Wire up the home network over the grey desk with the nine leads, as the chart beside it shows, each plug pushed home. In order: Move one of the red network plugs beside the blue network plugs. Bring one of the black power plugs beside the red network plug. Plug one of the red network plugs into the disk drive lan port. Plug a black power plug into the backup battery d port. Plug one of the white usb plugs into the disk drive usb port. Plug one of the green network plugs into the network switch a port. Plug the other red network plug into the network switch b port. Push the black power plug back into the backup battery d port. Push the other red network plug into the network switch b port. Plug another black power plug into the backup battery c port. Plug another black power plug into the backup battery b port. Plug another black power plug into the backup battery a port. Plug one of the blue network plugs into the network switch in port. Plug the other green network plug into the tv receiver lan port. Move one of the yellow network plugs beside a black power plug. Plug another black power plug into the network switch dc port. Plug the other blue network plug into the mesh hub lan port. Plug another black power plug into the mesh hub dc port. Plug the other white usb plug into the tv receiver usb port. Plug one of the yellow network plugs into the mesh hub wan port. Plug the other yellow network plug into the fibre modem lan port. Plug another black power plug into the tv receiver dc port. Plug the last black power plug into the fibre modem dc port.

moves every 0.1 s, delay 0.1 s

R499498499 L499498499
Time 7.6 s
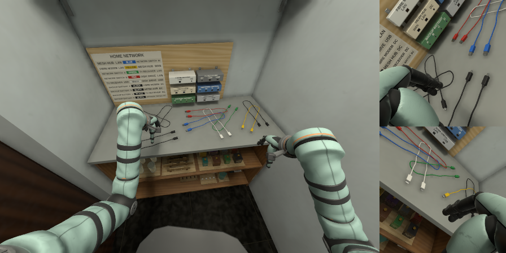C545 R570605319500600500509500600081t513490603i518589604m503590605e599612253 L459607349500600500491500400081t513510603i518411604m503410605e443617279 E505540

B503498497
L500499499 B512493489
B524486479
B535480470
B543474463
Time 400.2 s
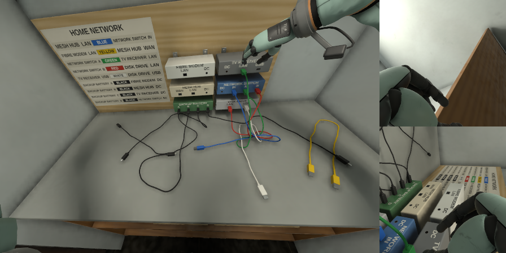C544 R542536351500575566400496504016t513519604i513560605m506537562e598530264 L485450331551488585432554549015t513480604i513441605m505464562e397517289 E517527

R500485488
R500477482
R499471478
R499469477
R499471478
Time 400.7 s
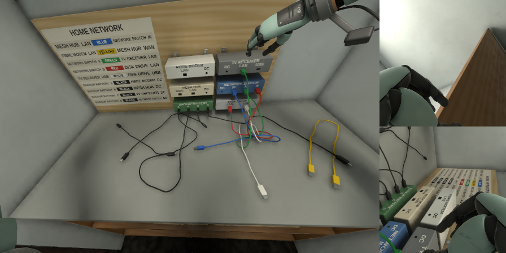C544 R542527344500575566400496505016t513519604i513560605m506537562e600525261 L485450331551488585432554549015t513480604i513441605m505464562e397517289 E517527

R500478483
R500485489
hold
R500497498
hold
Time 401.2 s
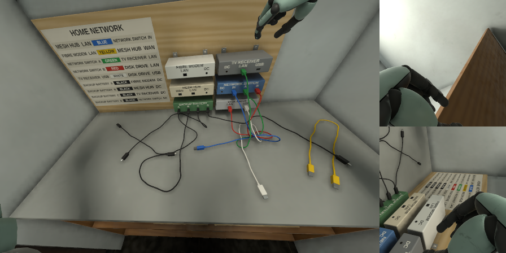C544 R542517337500575566400496504016t513519604i513560605m506537562e601520258 L485450331551488585432554549015t513480604i513441605m505464562e397517289 E517527

hold
R500499498500500499500
R501500498501499498500
R502503499501497495500
R503507499502495491500
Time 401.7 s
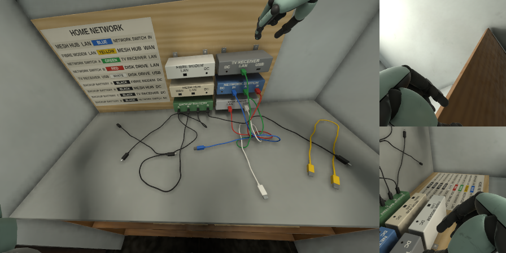C544 R542518337501575566400499503016t513519604i513560605m506537562e601520257 L485450331551488585432554549015t513480604i513441605m505464562e397517289 E517527

R504510499503493486500
R507513499503490481500
R509516499503487476500
R511518498503483473500
R514520497501480471500
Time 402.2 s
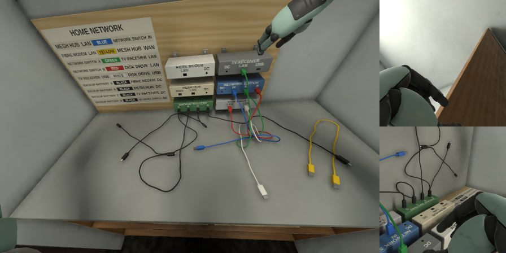C544 R546525337513568572407534485016t513519604i513560605m506537562e599517257 L485450331551488585432554549015t513480604i513441605m505464562e397517289 E517527

R517519495500477469500
R520518494498474467500
R522517492494472467500
R523515490491470468500
R525512487488469470500
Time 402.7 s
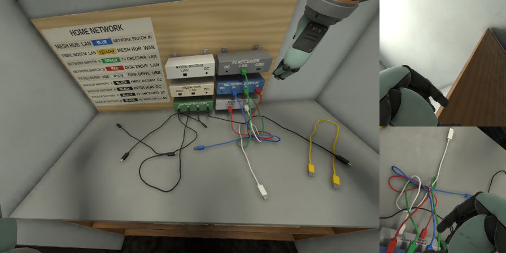C544 R557536335515563576460574446016t513519604i513560605m506537562e595511257 L485450331551488585432554549015t513480604i513441605m505464562e397517289 E517527

R527510485484469473500
R528507482481470475500
R527504480479471479500
R526501478476473483500e489489498
R525499476475475487500e490490498
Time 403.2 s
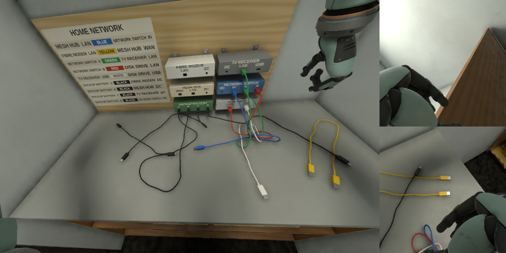C544 R571542325506581558533553422016t513519604i513560605m506537562e591502253 L485450331551488585432554549015t513480604i513441605m505464562e397517289 E517527

R523497476476478491500e490489496
R521495476477481495500e490489496
R518493475477484498500e491490496
R515492476479486500500e492491497
R513492478482488502500e493492497
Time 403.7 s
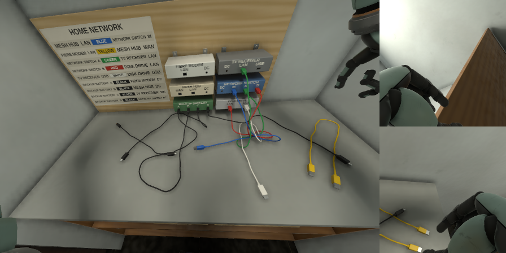C544 R582540311500598518567513427016t513519604i513560605m506537562e587495249 L485449331551488585432554549015t513480604i513441605m505464562e397517289 E517527

R511493481485491503500e493494498
R508493484487493503500e493495499
R506493487490494503500e494496499
R505494489493496503500e496497499
R503496491495497503500e497499501
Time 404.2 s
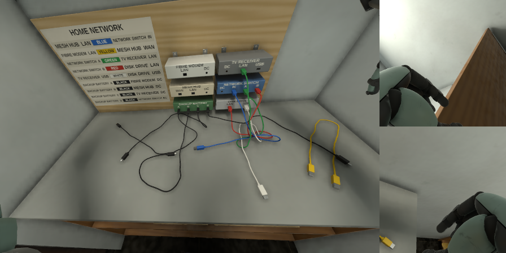C544 R587537301493600493577501437016t513519604i513560605m506537562e584491246 L485449331551488585432554549015t513480604i513441605m505464562e397517289 E517527

R502497495
R501499498499500500500
hold
hold
hold
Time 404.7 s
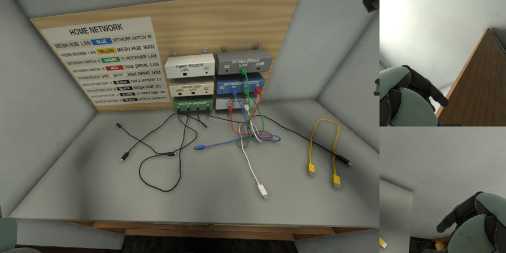C545 R588537300491599489578500438016t513519604i513560605m506537562e584490245 L485449331551488585432554549015t513480604i513441605m505464562e397517289 E517527

R500508498
R500520498
R501530499
R501537499
R501540498
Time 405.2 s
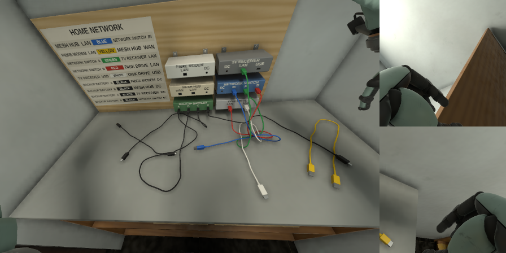C544 R587547300492599489578499438016t513519604i513560605m506537562e589494247 L485449331551488585432554549015t513480604i513441605m505464562e397517289 E517527

R501540498
R500540499
R500540499
R500540498
R500540498
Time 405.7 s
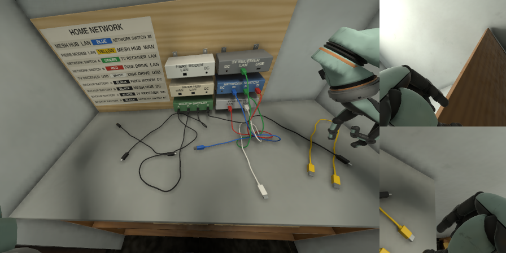C545 R588571300492599489578499438016t513519604i513560605m506537562e599508252 L485449331551488585432554549015t513480604i513441605m505464562e397517289 E517527

R500539499
R500537499
R500529499
R500519499501499500500
R500509498
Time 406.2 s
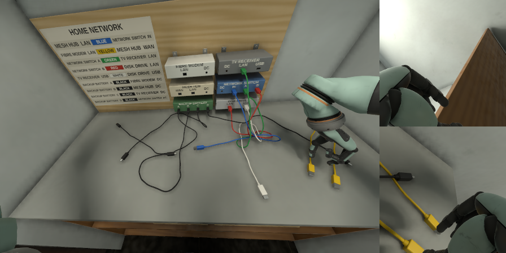C545 R587591300492599489578500438016t513519604i513560605m506537562e602522256 L485449331551488585432554549015t513480604i513441605m505464562e397517289 E517527

hold
hold
hold
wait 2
R500504499500497501500
R499509499500493501500
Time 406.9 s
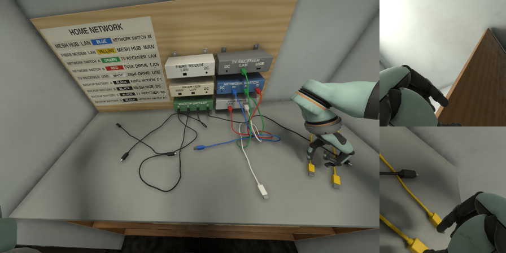C545 R587592300492599489579500439016t513519604i513560605m506537562e603524257 L485449331551488585432554549015t513480604i513441605m505464562e397517289 E517527

R499513499500492500500
R499515499500492500500
R499513498
R499510498
R500505499
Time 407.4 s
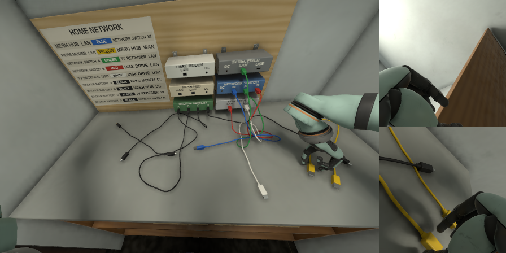C545 R587600300492599488586500449016t513519604i513560605m506537562e604527258 L485449331551488585432554549015t513480604i513441605m505464562e397517289 E517527

hold
hold
hold
R500500499500499500500t500502500i500498500
R500501499t500505500i500496500
hold
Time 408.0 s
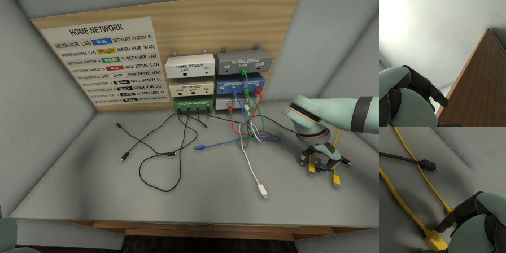C544 R587601300493599488586500449016t513519604i513560605m506537562e604528259 L485449331551488585432554549015t513480604i513441605m505464562e397517289 E517527

R501501499i500495500
Rt500504500i500494500
Ri500494500
Rt500503500i501493499
R500500499t500504500i501492499
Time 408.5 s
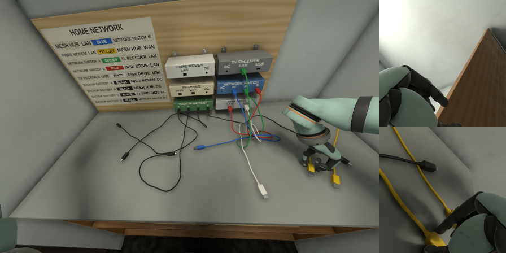C544 R587601300493599488586500449009t513525604i512558606m506537562e603528259 L485449331551488585432554549015t513480604i513441605m505464562e397517290 E517527

R501493499i501491499
R504483499t500504500
R511472498501497500500t500502499i500498499
R520466496500494500500t501506498i501495498m500500499
R531466496500490500500t501510497i502491497m500500497
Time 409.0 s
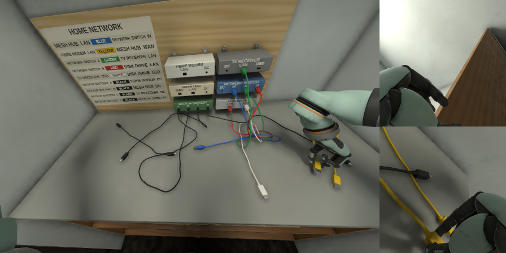C545 R590594300493599488587500451004t513527605i513552606m506537562e604523255 L485449331551488585432554549015t513480604i513441605m505464562e397516289 E517527

R542470497500487500500t501510497i502490497
R549480496500486500500t501510497m500500497
R553492496500485500500i501490497m500500497
R553507496500485499500
R549519496500485499500m500500497
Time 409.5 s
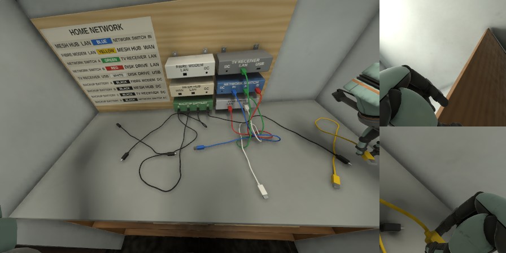C544 R613582298495599487596501473003t513529604i514551605m506537558e612515241 L485449331551488585432554549015t513480604i513441605m505464562e397517289 E517527

R541527496500486499500
R532530497501488499500
R519527498501492499500t501510497m500500498
R508521498
R502515499501499500500
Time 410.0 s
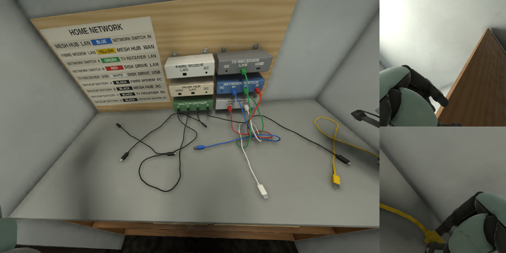C544 R633596297499599485600500496003t513529604i513551605m506537555e619524235 L485449331551488585432554549015t513480604i513441605m505464562e397517289 E517527

R499510499m500501499
R499505499
hold
hold
hold
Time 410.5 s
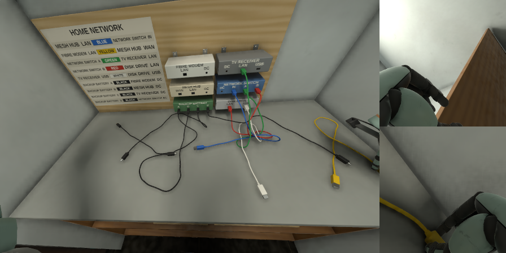C544 R634601297499599486600500497003t513529604i513551605m506538553e619526236 L485449331551488585432554549015t513480604i513441605m505464562e397517290 E517527

hold
Rt501505499i501495499
Rt501500500i500499500
Rt500499500i500501500
Rt500498500i500502500
Rt500498500i500503500
Rt500497500i500504500
Rt500492500i500509500m500499503
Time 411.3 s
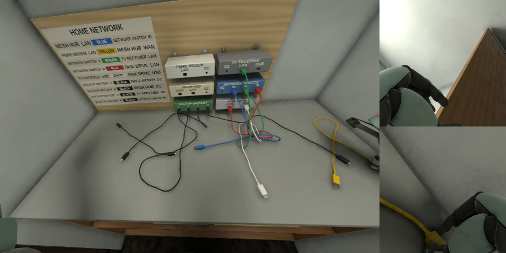C544 R634601297499599486600500497006t513527604i513552605m506538553e619526236 L485449331551488585432554549015t513480604i513441605m505464562e397517290 E517527

Rt500491500i499510500
Rt500490500i499509500m499499506
Ri500507500m499499506
R500495499t501495500i500505501m500500505
R500486499t500500501i500502501m500500503
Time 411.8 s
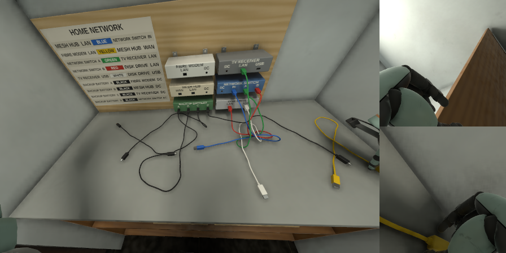C544 R634601297499599486600500497018t512518604i513561604m505536559e619526235 L485449331551488585432554549015t513480604i513441605m505464562e397517290 E517527

R499479499t500507500i500495500
R499478498t501512498i501490498m500500498
R499484498t500501500i500497500m500500501
R500492499t500502500i500498500m500500501
Rt500495501i500502501
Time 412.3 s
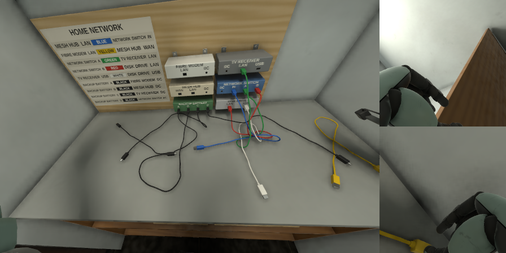C544 R634593297499599486600500497010t513524603i513557604m505536561e619522233 L485449331551488585432554549015t513480604i513441605m505464562e397517289 E517527

hold
Rt500497500
hold
R499498499
R498498499
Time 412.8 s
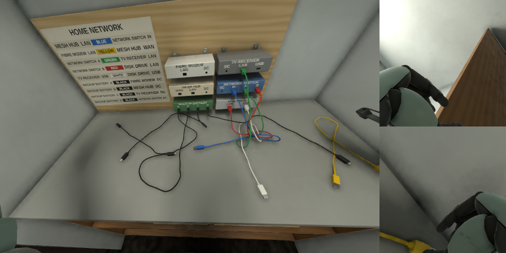C544 R634593297499599486600500497016t513519604i513559605m505536562e619522233 L485449331551488585432554549015t513480604i513441605m505464562e397517289 E517527

hold
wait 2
R499498500
R495499502501500502500
R486500505503499506500
R477501508506499510500
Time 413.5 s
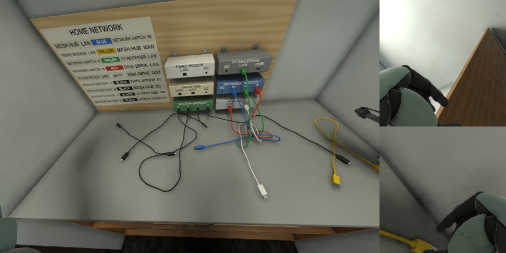C544 R633593298498599487600502497016t513519604i513559605m505536562e619522233 L485449331551488585432554549015t513480604i513441605m505464562e397517289 E517527

R467500512508499514500e499500502
R457498516510499518500e497497504
R446495519512500523500e498498503
R436489520514501528500e498498503
R427481520515502532500e498497502
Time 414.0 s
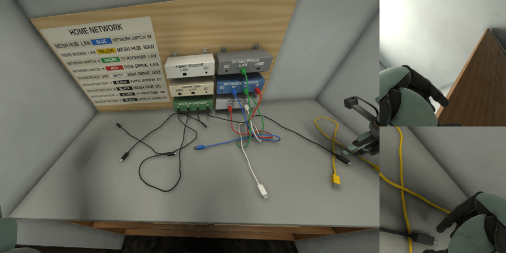C544 R611593306469595503595531501016t513519604i513559605m505536562e618522234 L485449331551488585432554549015t513480604i513441605m505464562e397517289 E517527

R419472519515504537500e498499503
R415460517513507541500e499500502
R415447514511509544500e498497502
R418436509508511547500e498496501
R424427504505513549500e498498502
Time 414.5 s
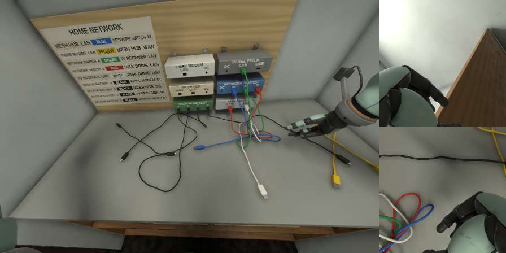C544 R565574318418549529554584508016t513519604i513559605m505536562e617520234 L485450331551488585432554549015t513480604i513441605m505464562e397517289 E517527

R434423501500515550500e499500502
R446420498495515551500e499500502
R458422495490515550500e499500502
R470428494485515548500e499500502
R480438493482514545500e499500502
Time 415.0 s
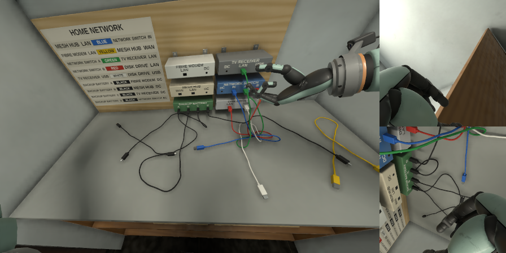C544 R531530319422472556466594500016t513519604i513559605m505536562e616517235 L485450331551488585432554549015t513480604i513441605m505464562e397517289 E517527

R488450493479513541500
R493461493477512537500
R496472493476511532500
R498482492476510528500e499500502
R498490491477508523500e499503504
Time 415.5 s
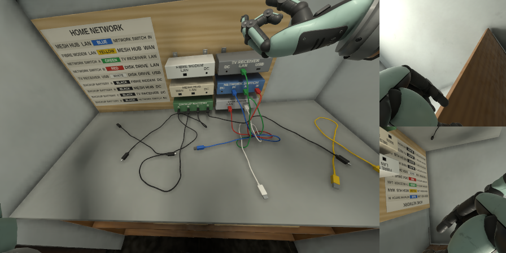C544 R526505318469461587410543487016t513519604i513559605m505536562e615514234 L485450331551488585432554549015t513480604i513441605m505464562e397517289 E517527

R498496491478507519500
R499500491481506515500
R499502491484505511500e499499501
R499503492487504508500
R499503494491503506500
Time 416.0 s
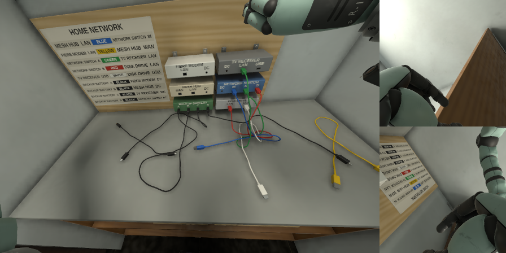C545 R526504314491492599401505491016t513519604i513559605m505536562e615513234 L485449331551488585432554549015t513480604i513441605m505464562e397517289 E517527

R500501496495502503500
hold
hold
hold
R507501498499506501500
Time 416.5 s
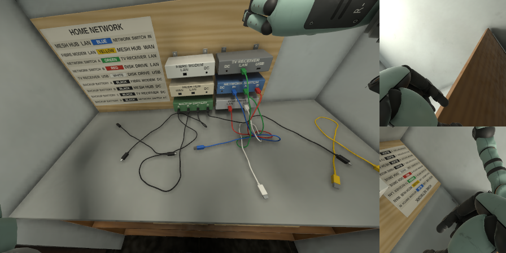C544 R526506312494501600400499494016t513519604i513559605m505536562e614513234 L485449331551488585432554549015t513480604i513441605m505464562e397517289 E517527

R516504497498513503500
R527508496497520504500
R536512496496527505500
R543514496495531507500
R549516497494533507500
